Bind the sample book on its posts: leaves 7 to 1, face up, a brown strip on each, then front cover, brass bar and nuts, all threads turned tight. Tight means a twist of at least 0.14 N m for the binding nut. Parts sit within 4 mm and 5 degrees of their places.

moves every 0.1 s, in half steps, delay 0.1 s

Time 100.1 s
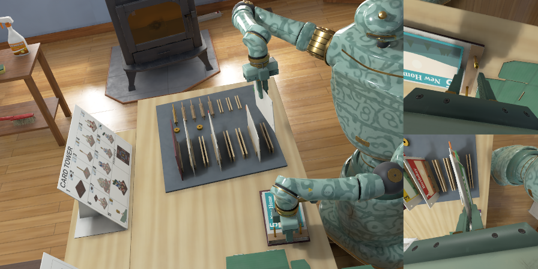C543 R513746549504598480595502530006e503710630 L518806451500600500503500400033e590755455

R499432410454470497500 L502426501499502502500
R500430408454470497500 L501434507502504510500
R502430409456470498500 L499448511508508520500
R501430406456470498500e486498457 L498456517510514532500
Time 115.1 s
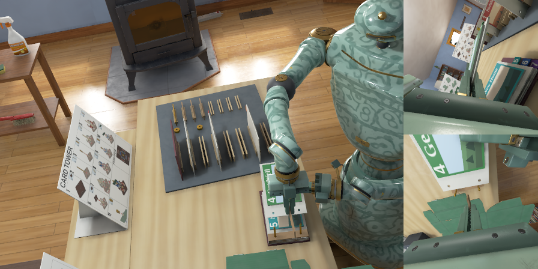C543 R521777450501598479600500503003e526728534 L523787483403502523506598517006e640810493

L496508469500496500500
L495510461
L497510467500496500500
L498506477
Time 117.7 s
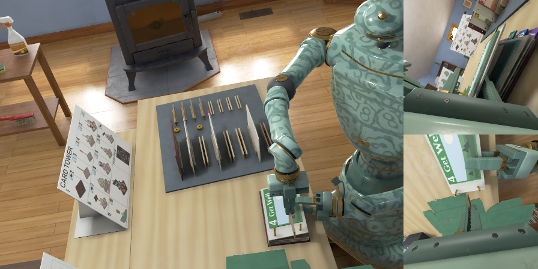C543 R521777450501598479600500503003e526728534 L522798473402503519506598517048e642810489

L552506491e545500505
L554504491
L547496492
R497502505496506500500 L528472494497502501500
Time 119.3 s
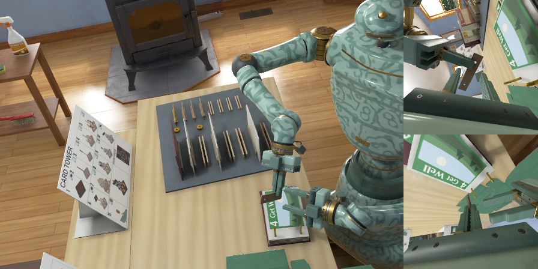C543 R513779469477577441580481443003e499726568 L517777462418515555482584450043e626792457

L487492495483510503500
L494496499
hold
hold
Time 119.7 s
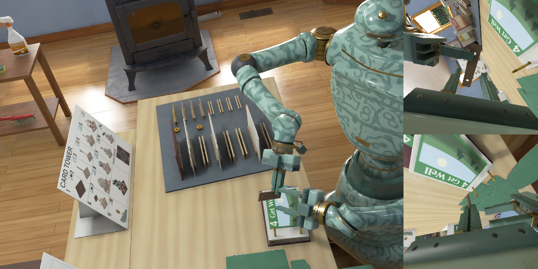C543 R513779470475576440578480441003e498726569 L513774461422520559474576440043e619786454

L495504506499500502500
L486508513
L477510519497500501500
L473510522496500503500e474504520
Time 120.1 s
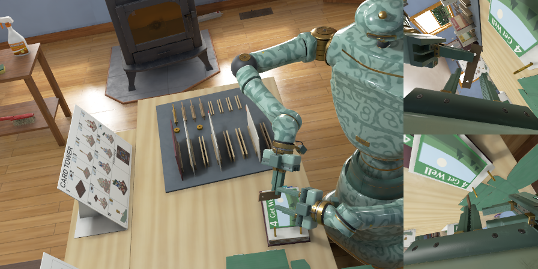C543 R513779470475576441578480441003e498726569 L511775462422520559474576440043e618787455

L477506518
L486506511
hold
hold
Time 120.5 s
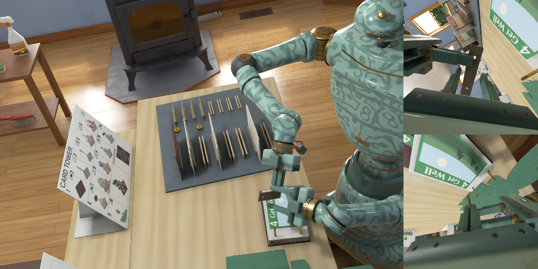C543 R513779470475576441578480441003e498726569 L506776466422520559473574439043e614787458

L502500501500498500460
L501500503500500500460
L500502500500500500473
L500502500
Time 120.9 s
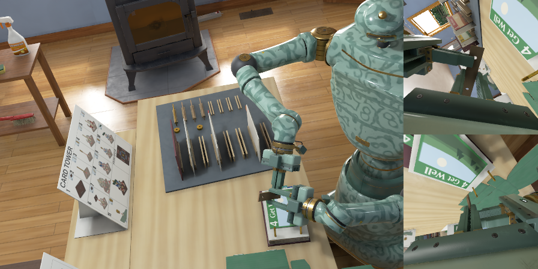C543 R513779470475576441578480441003e498726569 L506776466422520559473575439025e614787459

hold
hold
R502500501498500499519
hold
hold
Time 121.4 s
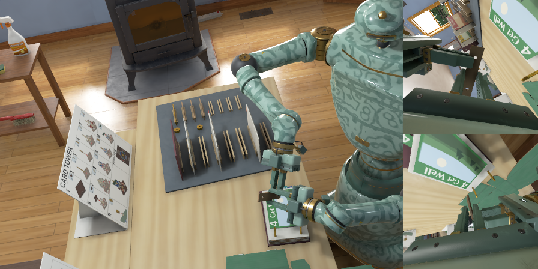C543 R513779470475576440578479441022e498726569 L506776466421520559473575439025e614787459

hold
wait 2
R504494506
R507482517
R505472530502498501500 L502502501498500499500
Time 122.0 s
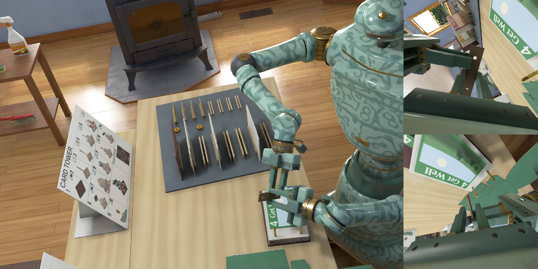C543 R513778471475576440578479441022e498726570 L506776466421520559473575439025e614787459

R496472538505494503500 L503502499497500496500
R475480550510490503500 L506502496493502492500
R449494561516482504500 L510506494489506483500
R430502572520476506500 L514510487480508474500
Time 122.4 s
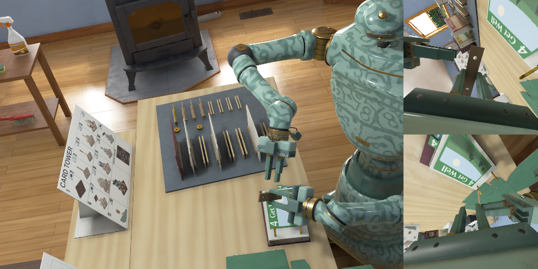C543 R508773482478580444584485447022e495722582 L508777465424528559477573436025e614784455

R420508578521474506500 L517512480471510465500
R419508580523472507500 L522514475466510460500
R418506582523472507500e498494566 L523514472467510459500
R418506582523474507500e500496556 L522514471466510460500
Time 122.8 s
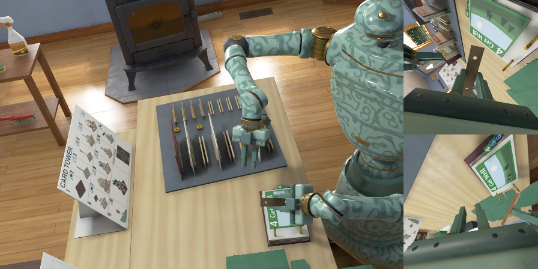C543 R492774497484586452592496462022e493722595 L511779460439557555489563423025e611774448

R418504582524474506500 L519516467464508461500
R418504582527474505506 L516518463463508463500
R417502579528476503500 L515520463463508463500
R416500576529476501500 L511520461462506465500
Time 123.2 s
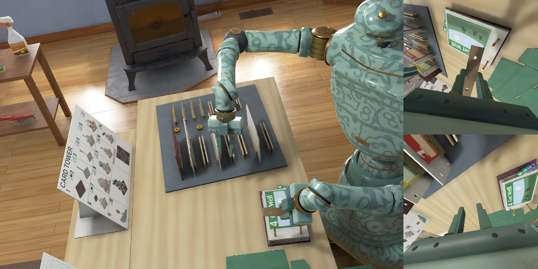C543 R473774515489593466598504481028e494723605 L515783452462584539499541409025e605759444

R416498576528476498500 L510520458461504467500
R416498576528476498500 L509522460461504467500
R414496575529476497500 L508524462464504468500
R423494568527478496500 L507526468472502475500
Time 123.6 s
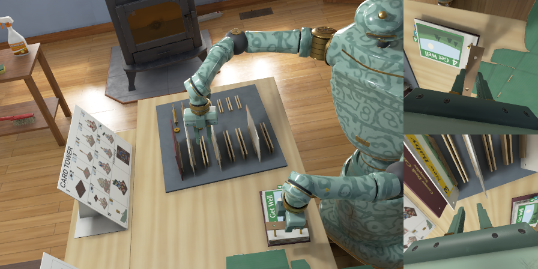C543 R454773532496599483600504501028e494723605 L517787443488598513503513401025e595748448

R435496557524482497500 L506530479480502481500
R452496541519486498500 L505526489488502489500
R473498522511492501500 L504518497
R488500510506496501500 L502512501
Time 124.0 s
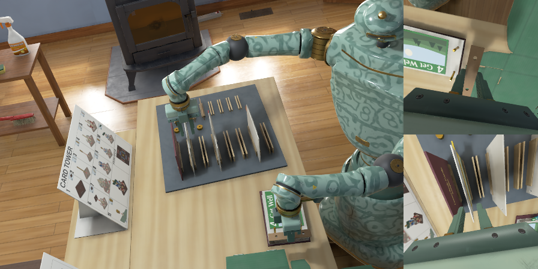C543 R441772543501600498599500514028e493723595 L518793439500600500502500400025e589745453

R496500503
R500500500
hold
hold
R500514504 L502502510
